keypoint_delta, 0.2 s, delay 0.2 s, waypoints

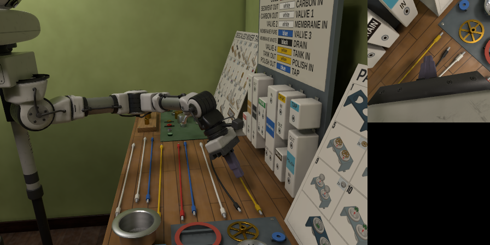R 141 423 803, 44 86 -26, -51 0 -86, 0. Base. Camera 505, -1 31 95, 100 4 0

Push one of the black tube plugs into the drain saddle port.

R500487497489501470444501457 B500500500
